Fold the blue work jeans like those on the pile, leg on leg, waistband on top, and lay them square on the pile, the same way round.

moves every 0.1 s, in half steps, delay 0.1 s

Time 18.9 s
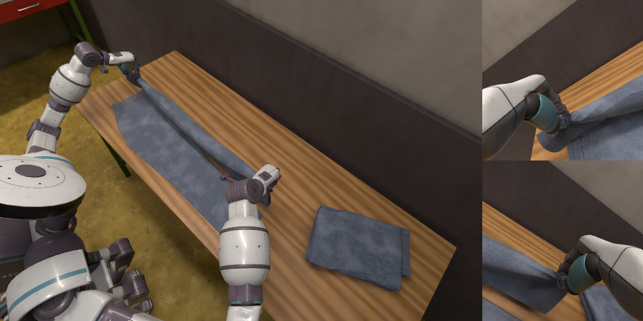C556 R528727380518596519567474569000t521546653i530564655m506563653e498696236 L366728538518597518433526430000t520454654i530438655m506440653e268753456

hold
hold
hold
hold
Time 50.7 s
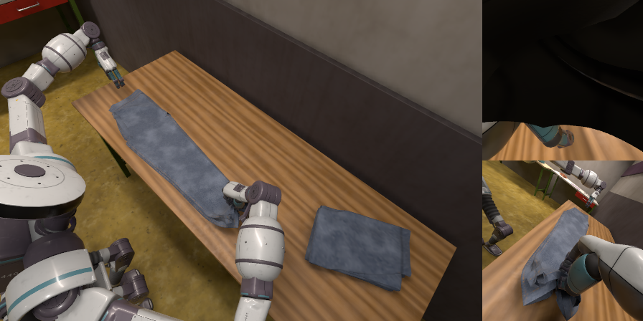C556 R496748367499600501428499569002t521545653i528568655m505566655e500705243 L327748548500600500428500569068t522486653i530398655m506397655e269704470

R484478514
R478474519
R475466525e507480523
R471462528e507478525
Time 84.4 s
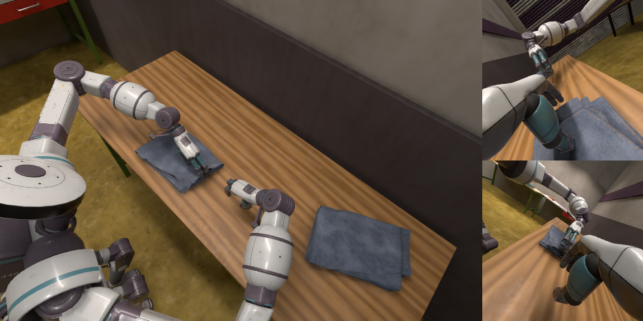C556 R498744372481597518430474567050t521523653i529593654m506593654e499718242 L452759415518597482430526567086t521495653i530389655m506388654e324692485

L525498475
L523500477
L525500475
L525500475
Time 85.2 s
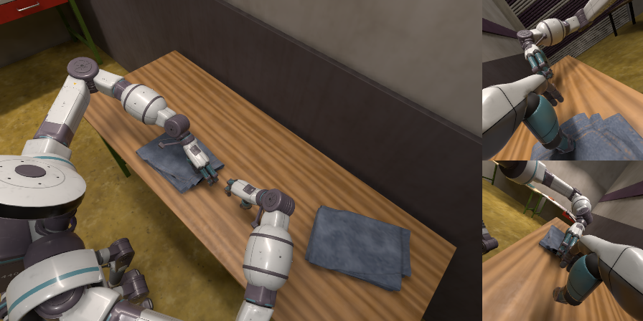C556 R498744372481597518430474567050t521523653i529593654m506593654e499718242 L463758405518597482430526567088t521497653i530389655m506388654e338687484

L523494477
L512488486t501497501
L503480496
L498470500t500499500
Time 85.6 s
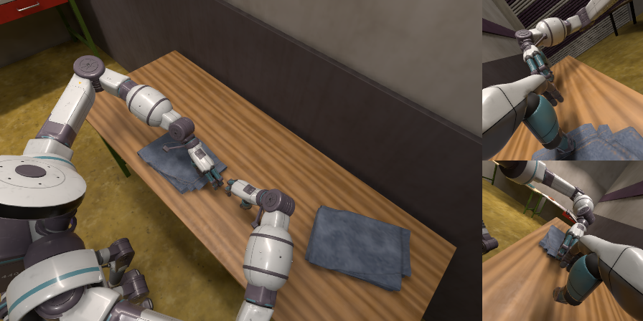C556 R499744372481597518430474567050t521523653i529593654m506593654e499718242 L468756400518597482430526567087t521496653i530389655m506388654e345684482

L498462500
L498464502
L496470502t500501500
L493474507500500502500
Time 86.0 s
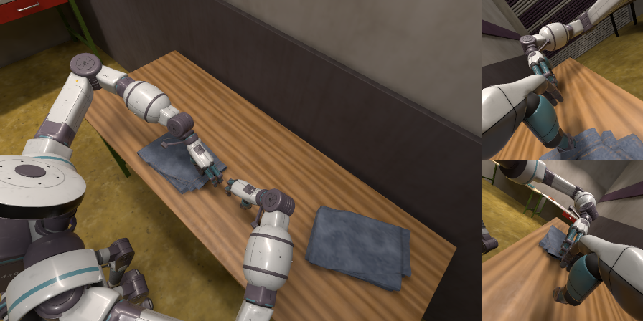C556 R498744372481597518430474567050t521523653i529593654m506593654e499718242 L467749401519597482430526567086t521495653i530389655m506388654e343681482

L489476511502500502500
L488480516502500502500
L486484516
L484486518500500502500
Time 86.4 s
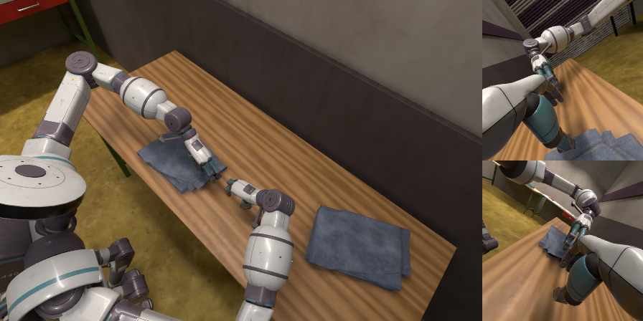C556 R498744372481596518430474567050t521523653i529593654m506593654e499718242 L465744403518597483430524567087t521496653i530389655m506388654e339680482

L482486516
L484488516
L486492516502502502500
L490494513
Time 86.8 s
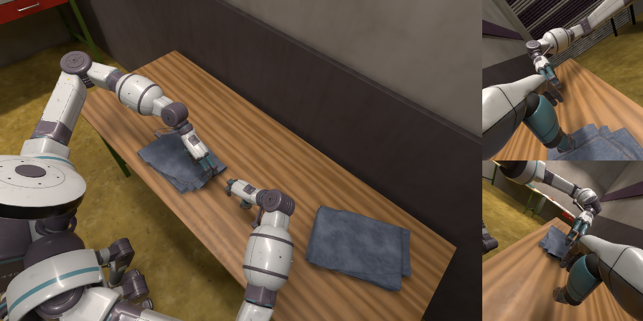C556 R498744372481596518430474567050t521523653i529593654m506593654e499718242 L461741407517597483430524567087t521496653i530389655m506388654e335680483

L491494511
L491496509
L493498507
L497500504
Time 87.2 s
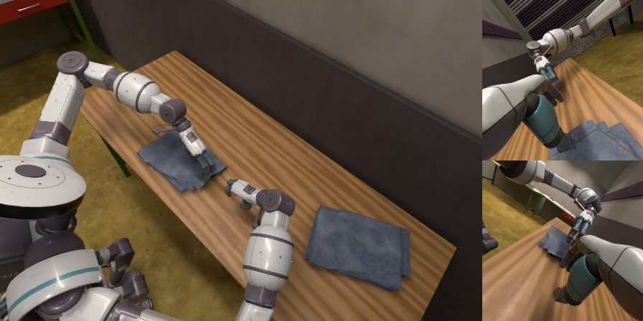C556 R499744372481597518430474567050t521523653i529593654m506593654e499718242 L459740409516597484430523568087t521496653i530389655m506388654e332680483

L498500502
hold
hold
R495500505t500498500i500502500m500502500 L493500507t500499500i500501500m500502500
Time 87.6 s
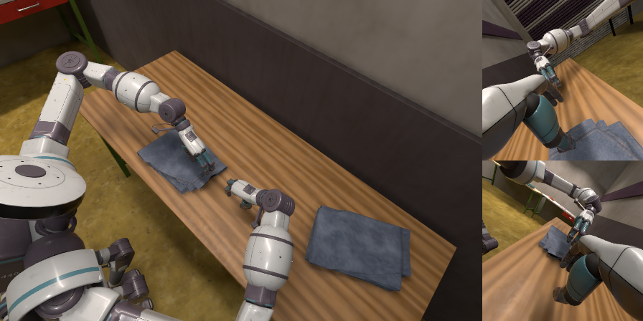C556 R498744372481597518430474567050t521523653i529593654m506593654e499718242 L459740410516597484430523568087t521496653i530389655m506388654e331681483

R489500511t500495500i500506500m500506500 L486500514t500495500i500504500m500505500
R482500516498500498500t500491500i500509500m500509500 L475500523
R477498521t500489500i500511500m500510500 L468502530500500502500t500495500i500504500m500505500e458520503
R471498528498500498500t500489500i500511500m500511500 L460502537t500496500i500504500
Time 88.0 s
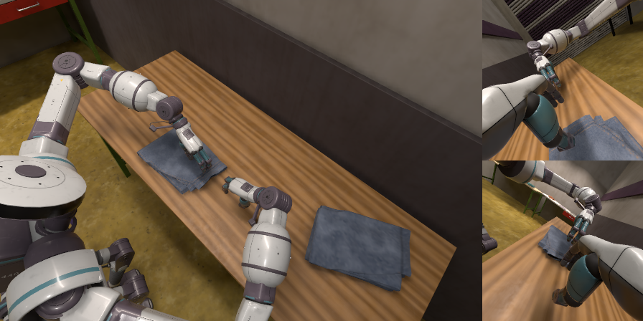C556 R495744375482597517430475567067t521515653i529602655m506602654e500718245 L454740414516597484430522568078t522491653i530392655m506393654e324683484

R468502532498500496500t500489500i500511500m500511500e507492523 L455502542502500502500t500494500i500504500
R464504535498500496500t500489500i500510500m500511500e508490527 L452500547t499500500i500501500
R462500535496500497500t500489500i500510500m500511500 L450502549t500498500i500502500m500501500
R464500537t500489500i500511500m500511500 L450504549501500504500t500501500i501500500
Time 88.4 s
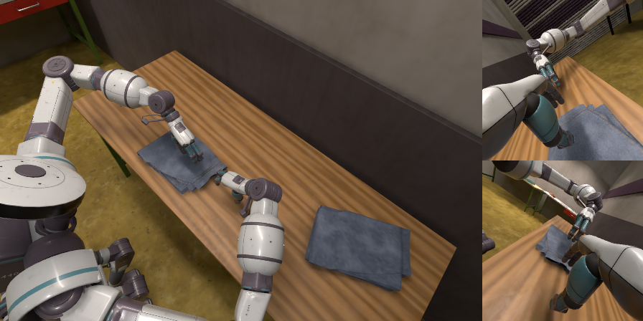C556 R488744382485598514430479568095t521501653i530615655m506616655e502716251 L443741424516598485430522568072t521488653i529396655m506395654e311688483

R464504537498500496500t500489500i500511500m500511500 L452504547
R464506535498500496500t500489499i500510499m500511500 L454504546502500502500
R462504535498500496500e506490533 L452506547502500502500
R464504535498500496500e506488533 L451506545i499500500
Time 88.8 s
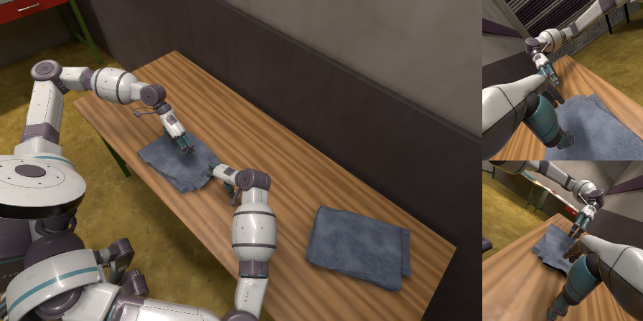C556 R480746390487598512429482568119t521487652i530629654m506629655e503716259 L432742435515598486430520568072t521488653i530396655m506396654e298692481

R464502535498500496500e506490533 L453506544502500502500
R466506533498500496500 L455508544502500504500
R466506533498500496500 L457508544
R466510533 L457508542
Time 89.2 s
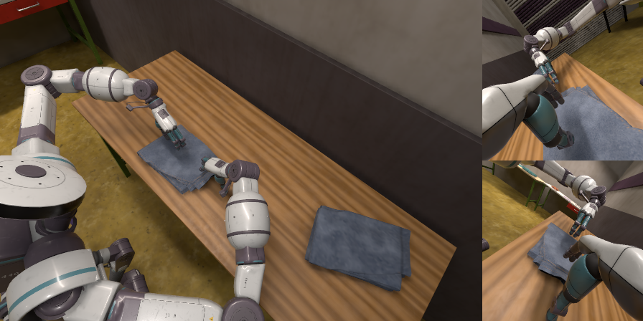C556 R473746396490599510429486569119t521486652i530629654m506630655e504714265 L423743443513598487429519568072t521488653i529396655m506396654e290695479

R464514533498500498500 L457512542502500502500
R466518533e501498536 L457520542502500504500
R466518533500500498500 L459528542502500504500
R470522530498500498500 L463536539502500504500
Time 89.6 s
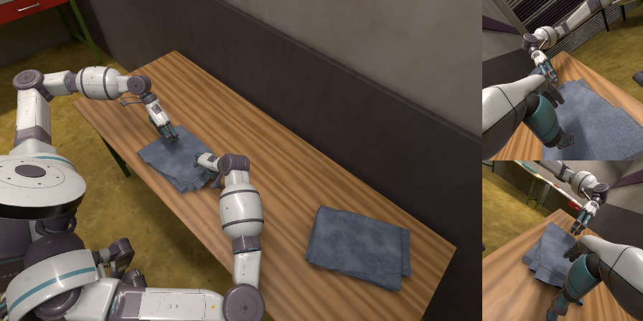C556 R466750403491599508429488569119t521486652i530629654m506630655e505714273 L414747452512599488429517568072t521488653i529396655m506396654e281699475

R469524528498500498500 L466538535
R475520525 L470536530502500502500
R479516521500500498500 L475530523502500502500
R486512514 L482522516
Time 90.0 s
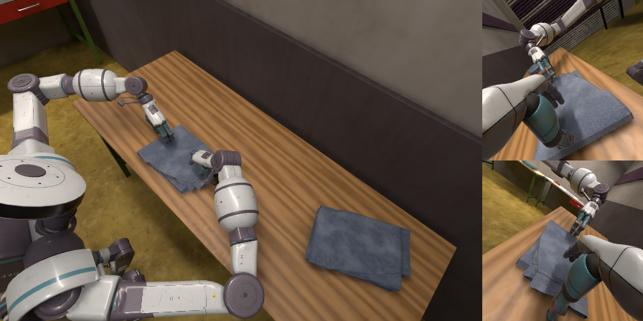C556 R459755410493600506428490569119t521486652i530629654m506630655e504716281 L406755460511599490429515569072t521488653i529396655m506396654e274702472

R489508509e500498512 L487516512
R495504505e501494504
L498502502500500502500
L500500500
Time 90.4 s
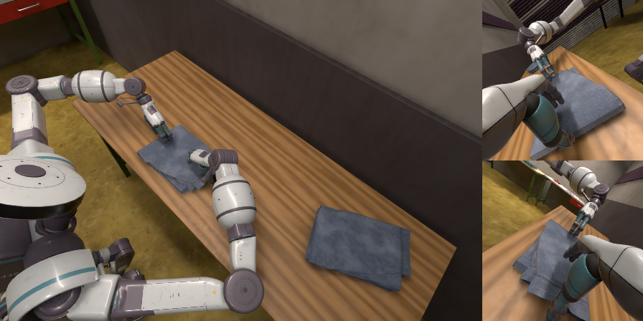C556 R458756411493600507428490569119t521486652i530629654m506630655e504715283 L404757462510599490429514569072t521488653i529396655m506396654e273703472

hold
R500502500t500505502i500498501m500498500 L500502500
R500510500i500496501m500495500 L500508500
R500518500t500508502i500497501m500498500 L500516500
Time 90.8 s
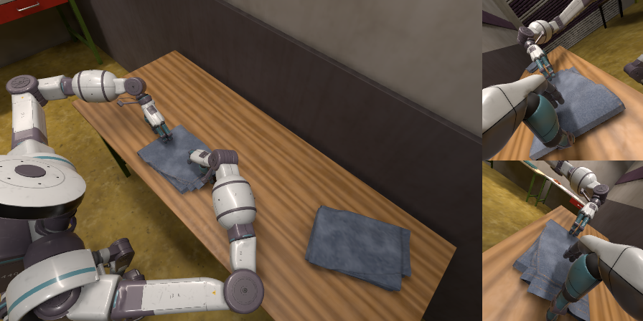C556 R458757411493600507428490569117t521490653i530627654m506628655e504716283 L404758462510599490429514569072t521488653i529396655m506396654e273703472

R502524500t500501500 L500524500
R502526498m501500500 L500530502
R500530498502500502500i500499500m500498500 L500530502
R500530498 L500528500
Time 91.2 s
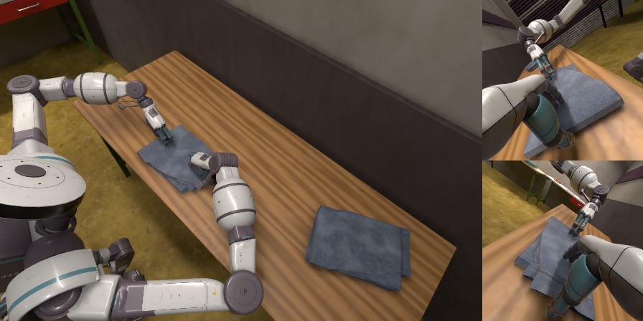C556 R458762411492599507428489569114t521491653i530625655m506627655e504720282 L404764462510599490429514569072t521488653i529396655m506396654e274703472

R500526500 L498526500
R500520500 L498522500
hold
Li501500500m500500501
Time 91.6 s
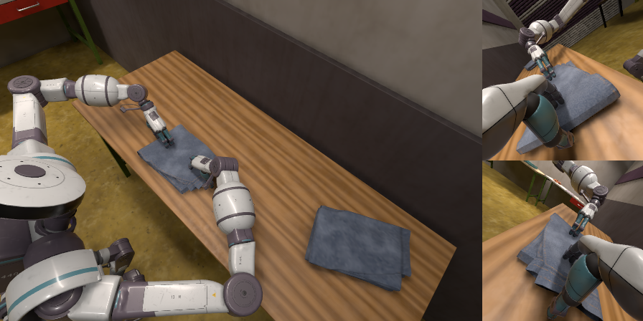C556 R458766411492599508428489569114t521491653i529625655m506626655e503722281 L404768462510599489429515569072t521488653i529395655m506396654e274703472

R500502500
Rm500499500 Li501501500
Ri501500500 L500508500
R500504502 L500510500
R500508502 L500512500
Re502494500 L500512500
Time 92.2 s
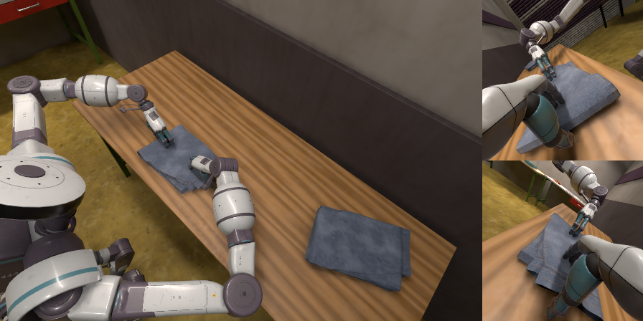C556 R458767411492599508429488569114t521491653i530625655m506626654e503723281 L404768462511599489429515569072t521488653i530396655m506396654e273704472

Rm500499500
hold
L498512500502500504500
Rm500498500
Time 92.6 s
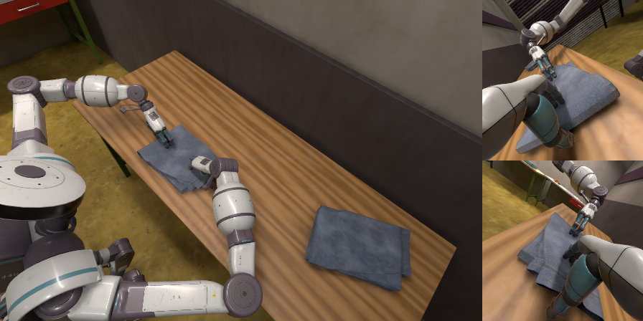C556 R458767411492599508429488569114t521491653i530625655m506626654e504722281 L404768462512599489429516569072t521488653i530396655m506396654e273704472

hold
Lm499501501
L500516500
Li500502500
Ri500499500m501498501
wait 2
R498504502t500502500i500498500m500497500 L500512500498500502500t500499500i501502501m500502501
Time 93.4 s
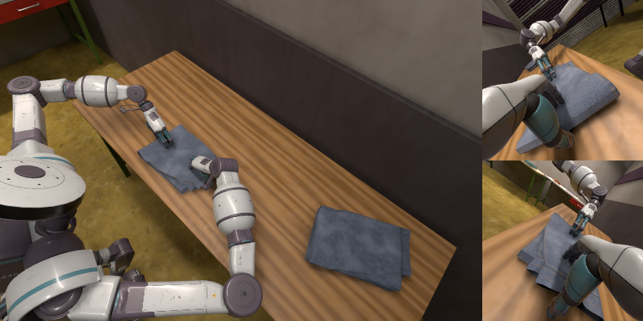C556 R458767411492599508429488569114t521491653i530625654m506626655e504722281 L404768462512599490429516569072t521489653i529396654m506396654e273704472

R497504504500500500500t500506500i500494500m500495500 L502510498498500500500t500495500i500505500m500505500
R495504507t500509500i500491500m500492500 L504510498498500500500t500492500i500508500m500508500
R495504507t500510500i500489500m500490500 L505510495498500500500t500489500i500510500m500505500
R497504504500500502500t500510500i500489500m500488500 L506510497498500500500t500496500i500505500m500505500
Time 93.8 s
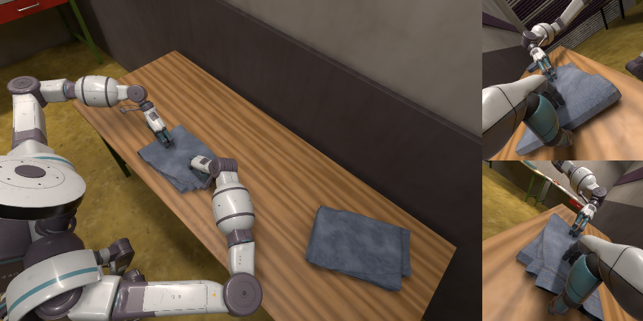C556 R456767412491599509429487569098t522501653i530617654m506620654e503722282 L405768461514598487429519568061t521482653i529401655m506401654e273704472

R499504504t500510500i500488500m500488500 L504510498498500500500t500497500i500505500m500505500
R499504504t500511500i500487500m500488500 L504510498500500500500t500497500i500505500m500505500
R497504504t500512500i500487500m500488500 L504510498500500500500
R499504504500500500500t500510500i500487500m500488500 L502510498498500500500t500495499m500501500
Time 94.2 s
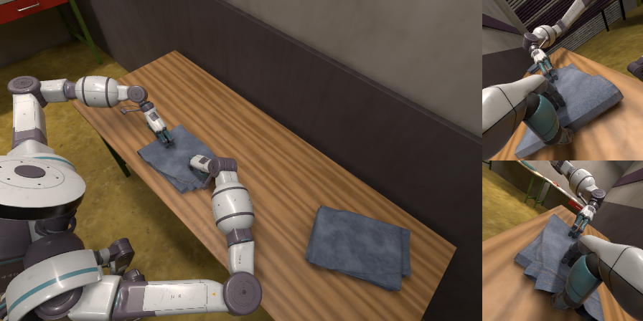C556 R455767413490599510429486569077t522511653i529607654m506610654e503723282 L406768460515598486430520568056t521481653i529405655m506404654e273704472

R501504504t500510500i500492501m500501500 Lt501485498i500511498m500505499
R501506504500500500500t500503500i500495500m500498500 L502510500t502476496i500517497m500508499
R499506504500500502500t501514498i500488499m500493499 Lt501481497i500515497
R499504504t502525495i500479497m500488498 Lt500491499i500510499m500507500
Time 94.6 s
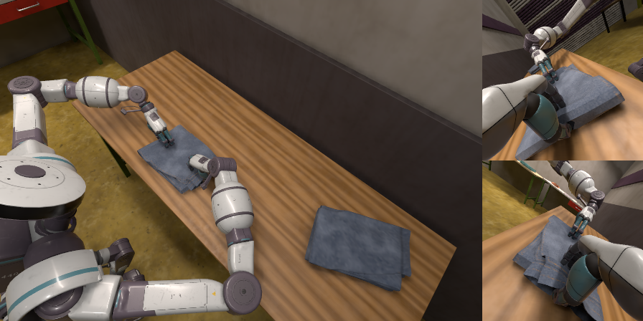C556 R455767414489599511429485569065t522519653i529602655m506607654e503724283 L406768460516598485430522568035t522465651i529412654m506408653e273704472

R499504504t502528494i500477497m500487498 Lt500501501i500506500m500506500
R497504504500500500500t501522495i500480497m500486499 Lt500504501i500504500
R497506504t500511498m500489500 Lt500504501
R497508504500500502500t500503500i500491499 Lt500504501i501503500m500505500
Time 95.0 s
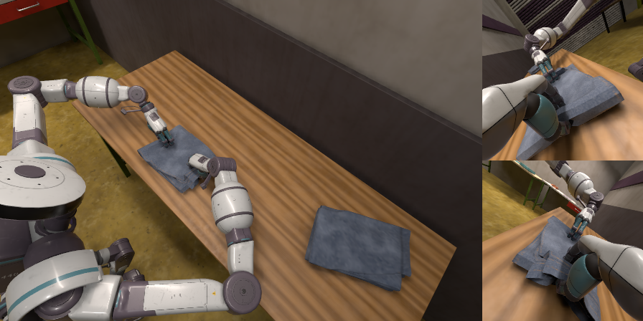C556 R454766414488599512429483568026t523543649i529586653m506593653e503725283 L406768460516598485430522568032t522465652i529414654m506409654e274704472

R497508506500500502500t500498501i500494499 Lt500503501
R497508506500500502500t499497501i500496500m500498500 Lt500503501i500502500m500504500
R495508507500500502500t499497501i500497500
R495508507502500502500t499497502i500499501m500500501
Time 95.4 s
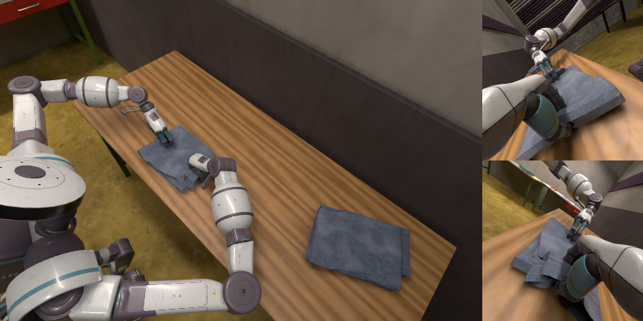C556 R453767415486598513429481568029t522537651i529583653m506589653e503726283 L406767460516598485430522568037t522469653i529414654m506410655e274704472

R495506507502500502500t500498501
Rt500499501 Lt500501500i501501500
R497508506500500502500m500500501
hold
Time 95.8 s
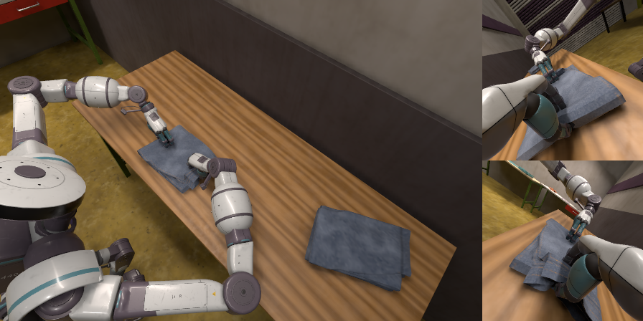C556 R452767416485598515430479568033t521532653i529582654m506588654e502727283 L406767460516598485430522568038t522471653i530414654m506410655e274704472

Rt500501500 Li500501500
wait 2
R497506504502500504500t500508499i500497500m500499500 L500512500498500498500t500493499i500505499m500506499
R495506507507500507500t501518496i500491498m500495499 L502512500495500495500t501483496i500511497m500509498
R495508507507500509500t503528491i500484495m500492497 L504510499493500495500t502473492i500517495m500512497
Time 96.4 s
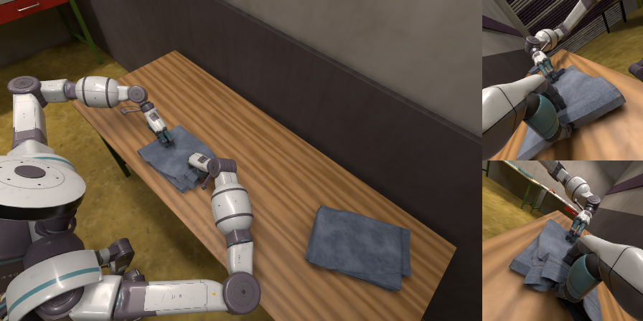C556 R452766416484597516430477568032t521532653i529582654m506587654e502728283 L406768460517597484430523568037t522470653i529415654m506411655e273704472

R495508507507500509500t503529490i500482494m500491497e495518493 L504510499493500495500t503474492i500518495m500512497
R495508507507500507500m500492498 L504510499493500495500
R495506505509500507500t502520493 L502510498493500493500t502483494i500515496m500508498
R497508504509500511500 L502510498491500491500t502482494i500515496m500508498
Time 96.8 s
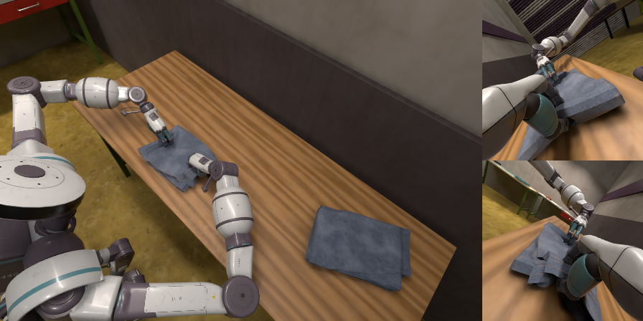C556 R451766417477595522432468566015t522545650i529578653m506582653e501733280 L407768459523595478432532566014t522456650i530423653m506420653e272704471

R497508504512500513500t502519494i500483495m500494498 L504510498487500490500t502481494i500515496m500508498
R497508504514500514500t502520494m500493498 L504512498486500488500t503480493i499516495m500508498
R497508504514500514500t502519493i500482494 L502510500486500488500t503479493i499516495m500508498
R499508504512500513500t502520493i500481494m500492498 L502510500489500489500i500517495m501509498
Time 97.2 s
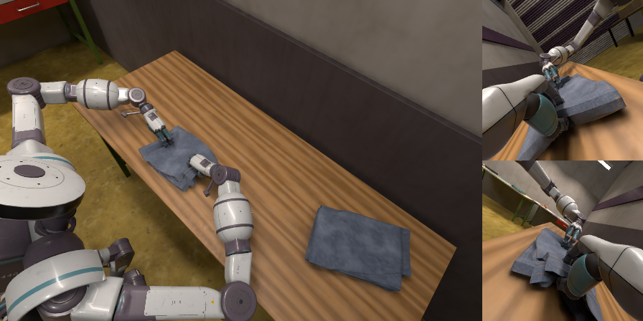C556 R450766418469590531435456563013t523547650i530579654m506581653e499742277 L408768458531590470435543563012t521456650i529424653m506422653e271705471

R499508504509500509500 L504510499491500491500i500517494
R499508504505500505500 Lt503478492i500518494m501509497
Rt501519493i499480493m501492497 L502508498498500498500m500509496
L502508498
